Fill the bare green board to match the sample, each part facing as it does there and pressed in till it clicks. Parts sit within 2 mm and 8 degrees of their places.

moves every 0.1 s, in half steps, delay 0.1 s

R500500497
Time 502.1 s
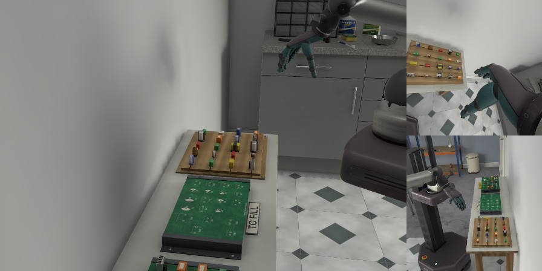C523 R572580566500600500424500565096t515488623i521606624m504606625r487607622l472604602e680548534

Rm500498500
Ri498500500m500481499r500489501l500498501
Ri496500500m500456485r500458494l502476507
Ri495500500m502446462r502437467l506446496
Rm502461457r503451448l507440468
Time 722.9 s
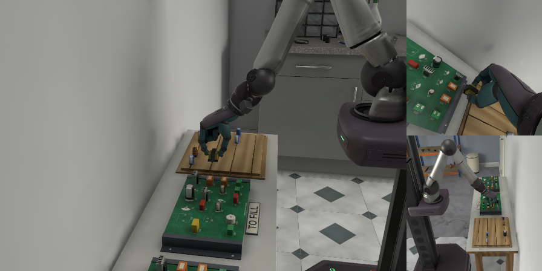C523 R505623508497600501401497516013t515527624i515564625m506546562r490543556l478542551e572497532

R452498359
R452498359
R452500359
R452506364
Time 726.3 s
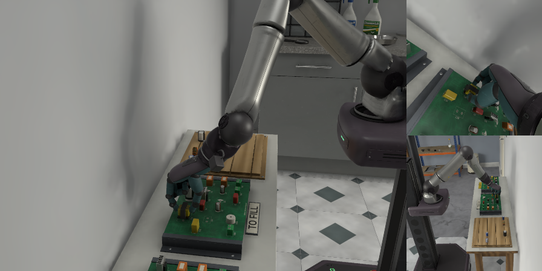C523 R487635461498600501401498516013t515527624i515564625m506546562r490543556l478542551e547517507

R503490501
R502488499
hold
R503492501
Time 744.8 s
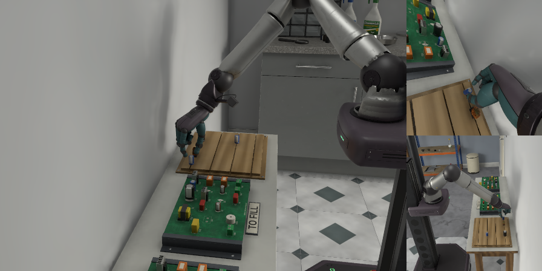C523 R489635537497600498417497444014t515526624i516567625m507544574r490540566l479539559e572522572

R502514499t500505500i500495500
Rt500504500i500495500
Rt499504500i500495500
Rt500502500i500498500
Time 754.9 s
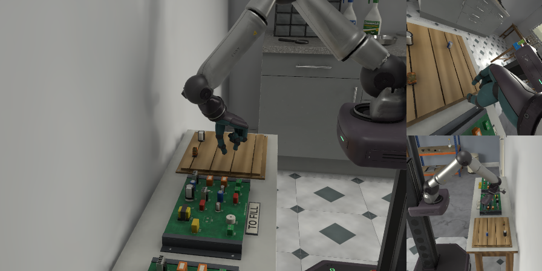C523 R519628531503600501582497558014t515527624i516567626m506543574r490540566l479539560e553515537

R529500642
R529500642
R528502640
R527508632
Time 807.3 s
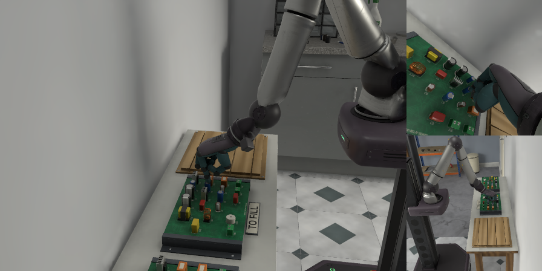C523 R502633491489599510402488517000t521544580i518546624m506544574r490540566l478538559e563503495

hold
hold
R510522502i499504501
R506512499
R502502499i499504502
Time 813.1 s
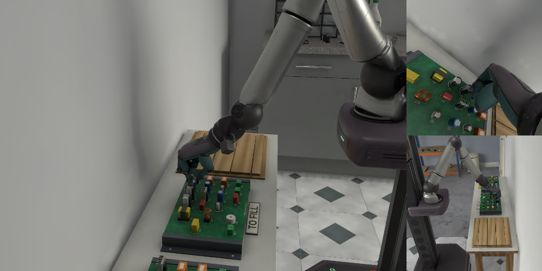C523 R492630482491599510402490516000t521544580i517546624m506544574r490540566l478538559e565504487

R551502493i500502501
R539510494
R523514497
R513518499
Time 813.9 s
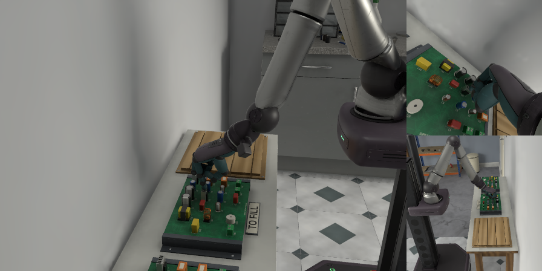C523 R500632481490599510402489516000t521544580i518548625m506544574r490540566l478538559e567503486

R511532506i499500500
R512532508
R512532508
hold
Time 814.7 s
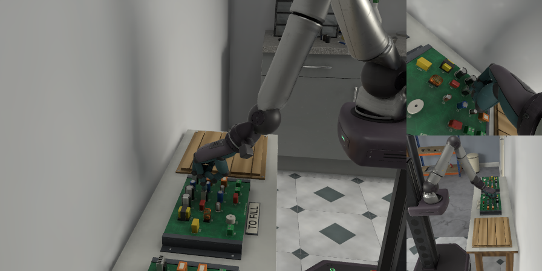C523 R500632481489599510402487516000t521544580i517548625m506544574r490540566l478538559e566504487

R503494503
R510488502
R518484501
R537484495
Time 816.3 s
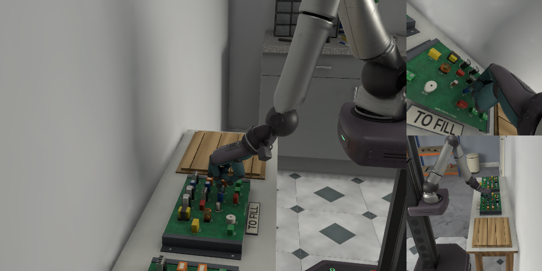C523 R510633479489599510402487517000t521544580i517547624m506544574r490540566l478538559e568502485

Ri500502501
Ri500501500
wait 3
R510522502
R507512501
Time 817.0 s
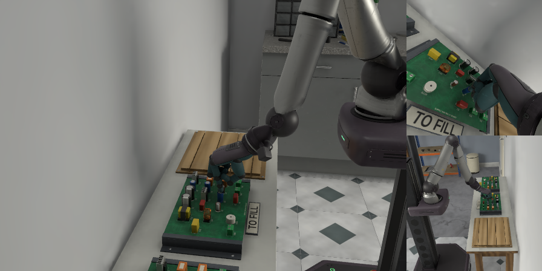C523 R510633479488599510402487517000t521544580i518546624m506544574r490540566l478538559e568502485

R504502500
R504494498
R510488498i500502501
R521482498
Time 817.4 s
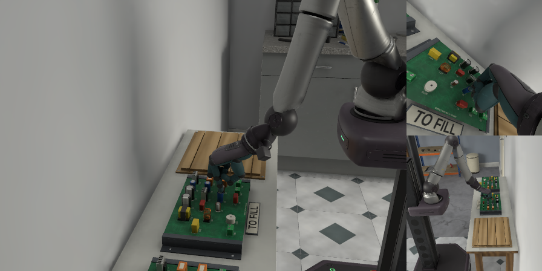C523 R510633479491599510402489517000t521544580i517547624m506544574r490540566l478538559e569502485

R540486496
R556494493
R553506492
R539514494i500499500
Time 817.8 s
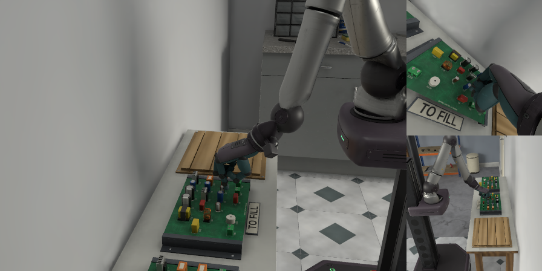C523 R515631479491599510402490516000t521544580i518549625m506544574r490540566l478538559e573499486

R523518497
R511520500
R508522503
R509522505
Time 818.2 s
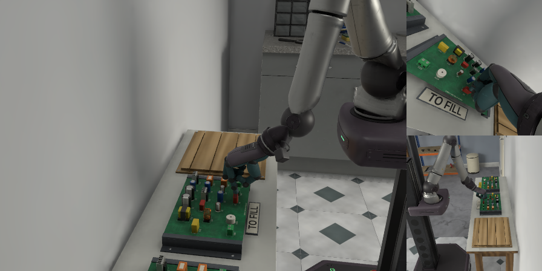C523 R520634477491599510402490516000t521544580i518548624m506544574r490540566l478538559e572500484

R511528506
R511532506
R511530504
R511532506i499502501
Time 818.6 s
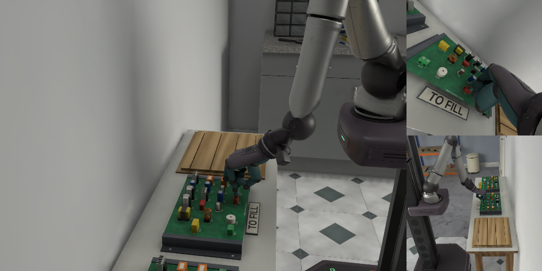C523 R520635478489599510402488517000t521544580i518546624m506544574r490540566l478538559e570502483

hold
R511532506i499504501
Ri499503501
Ri499502501
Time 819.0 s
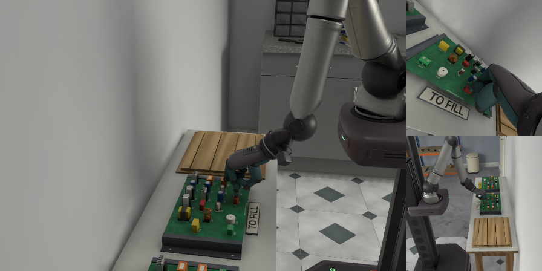C523 R520635478489599510402487517000t521544580i518546624m506544574r490540566l478538559e570502483

hold
Ri499504501
R509526505i499505501
R506518504
R503508503i499506502
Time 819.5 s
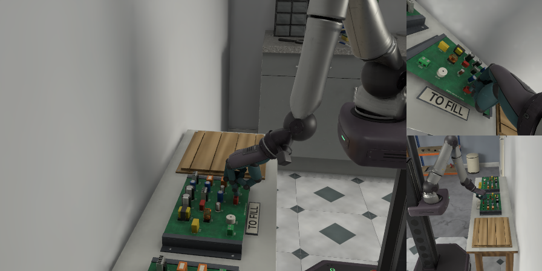C523 R520635478488599510402487517000t521544580i517547624m506544574r490540566l478538559e570502483

R501500502i498509503
R498492501i499503502
R495484498i499506502
R483480490i499502500
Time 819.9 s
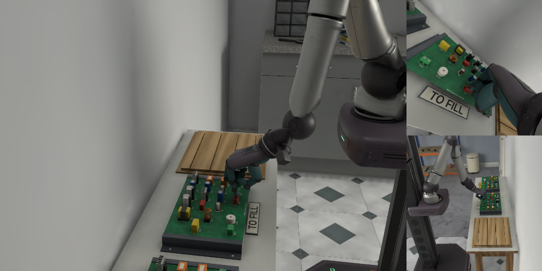C523 R521635477491599510402489516000t521544580i517551625m506544574r490540566l478538559e571501484

R468478477i500497499
R454484465
R447494458i500499500
R451502462
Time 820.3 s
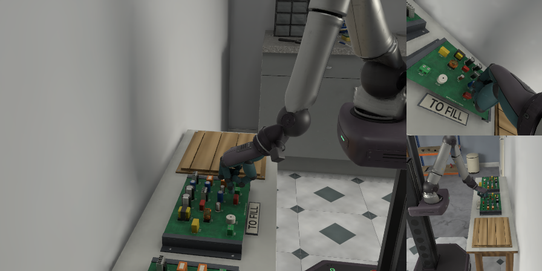C523 R516632474491599510402490516000t521544580i517548624m506544574r490540566l478538559e573500483

R464510472
R478514485
R491516493
R497516499
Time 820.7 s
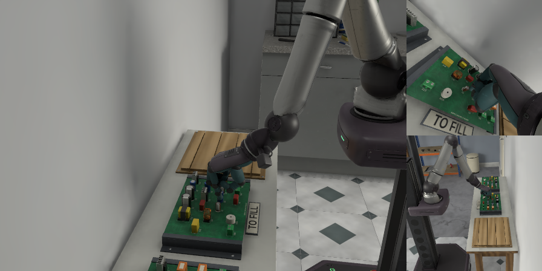C523 R510633470492599510402490516000t521544580i517548625m506544574r490540566l478538559e570503481

R505518502
R508520503
R511524504
R511528504
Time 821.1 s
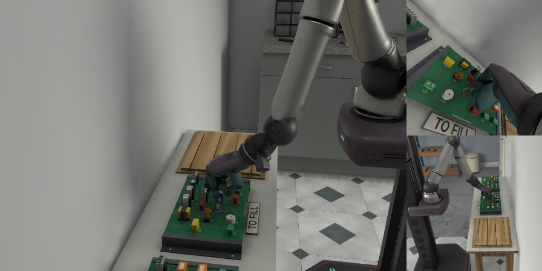C523 R509635469490599510402489517000t521544580i517548624m506544574r490540566l478538559e569504480

R511532506
hold
hold
hold
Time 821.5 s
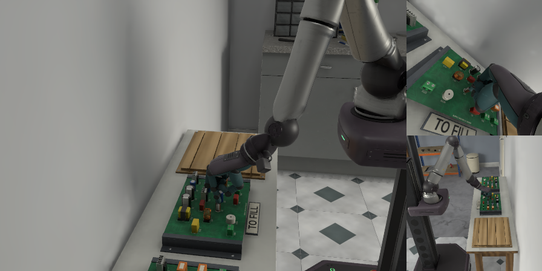C523 R509635469489599510402487517000t521544580i517547624m506544574r490540566l478538559e568505480

Ri500502501
hold
hold
R508522503i499503501
R504512500
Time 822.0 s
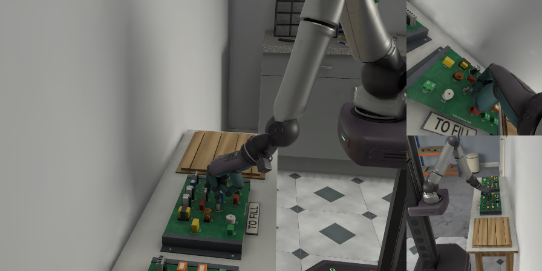C523 R509635469489599510402487517000t521544580i517547624m506544574r490540566l478538559e568505480

R503502501
R500494500
R494488501
R484484503
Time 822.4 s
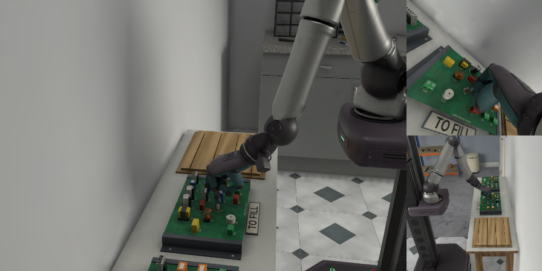C523 R509635469491599510402489516000t521544580i517549625m506544574r490540566l478538559e569504480

R466484508i500499500
R450490511
R450498511
R460506509
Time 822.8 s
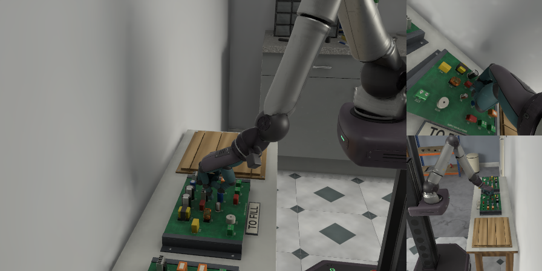C523 R503633470491599510402490516000t521544580i517548625m506544574r490540566l478538559e569504481

R478510505
R491514504
R502518504
R506520504
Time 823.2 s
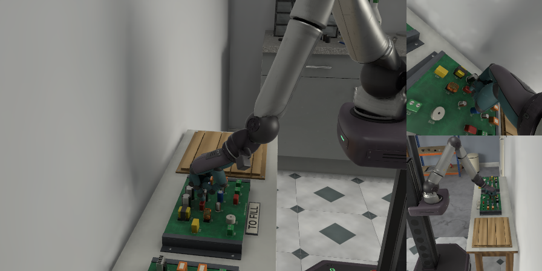C523 R499634471491599510402490516000t521544580i517548625m506544574r490540566l478538559e566506481

R509524505i500499500
R511528504
R511530504
R512532503i500501501
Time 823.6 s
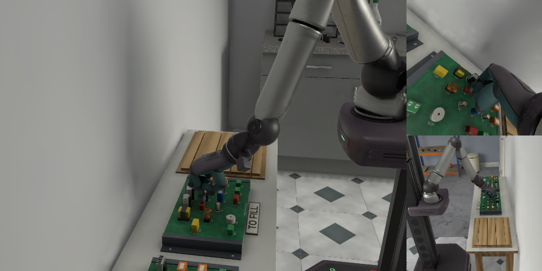C523 R499635471490599510402488517000t521544580i517546624m506544574r490540566l478538559e565507481

hold
Ri500502501
Ri500501500
Ri500499500
hold
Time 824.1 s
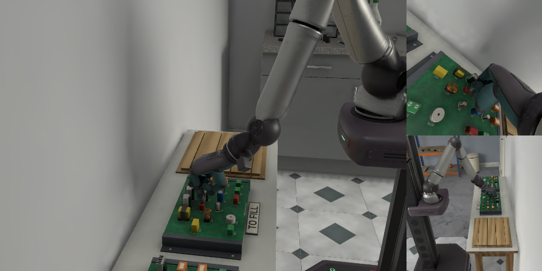C523 R499635471489599510402487517000t521544580i517547624m506544574r490540566l478538559e564507481

hold
R510522502i500502501
R506512499i499503501
R504504498
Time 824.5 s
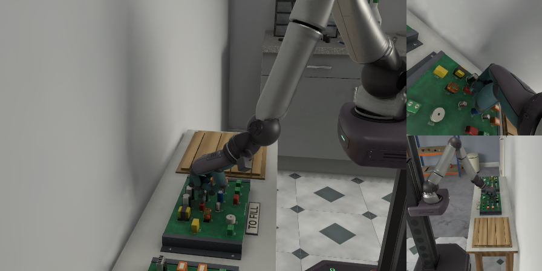C523 R499635471489599510402488517000t521544580i517547624m506544574r490540566l478538559e564507481

R502494499
R502486499
R500476500
R490460502
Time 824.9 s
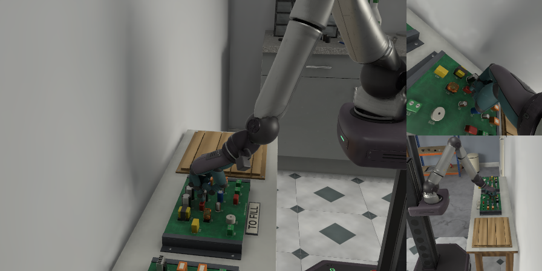C523 R499634470491599510402490516000t521544580i517549625m506544574r490540566l478538559e565507481

R478452505i500499500
R458464509
R446482510
R452504510
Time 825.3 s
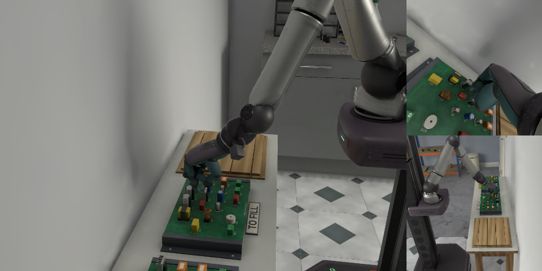C523 R494628471491599510402490516000t521544580i517548625m506544574r490540566l478538559e568503483

R468514507
R486516504
R497518503
R502518504
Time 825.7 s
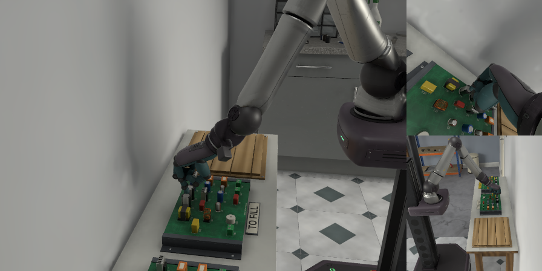C523 R489630472492599510402490516000t521544580i517548625m506544574r490540566l478538559e564506484

R504520505
R509522505
R511528504i500501500
R511530506i500501500
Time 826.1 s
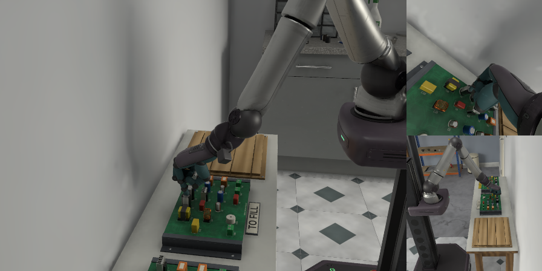C523 R489631472490599510402488516000t521544580i517547624m506544574r490540566l478538559e563507483

R513532505i500499500
Ri500500501
hold
Ri500502501
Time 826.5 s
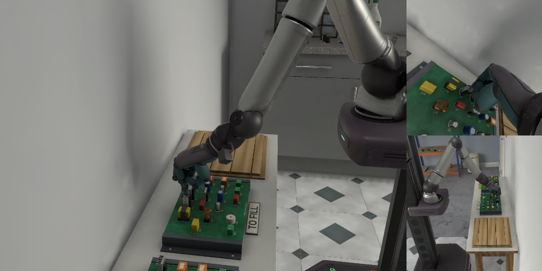C523 R489631472489599510402487517000t521544580i517546624m506544574r490540566l478538559e563507483

hold
Ri499503501
hold
R509528505
R506518504
R503508501
R503498501
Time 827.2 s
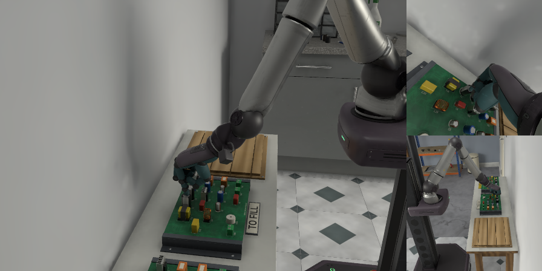C523 R489631472489599510402487517000t521544580i517547624m506544574r490540566l478538559e563507483

R500490496
R499484487
R497482468
R498488446i500499500
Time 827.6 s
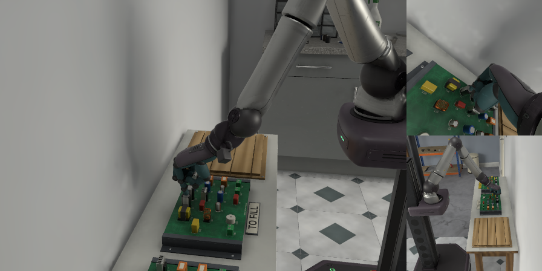C523 R489630472491599510402490516000t521544580i517549625m506544574r490540566l478538559e564507483

R499500437
R499512448
R500520470
R500520485
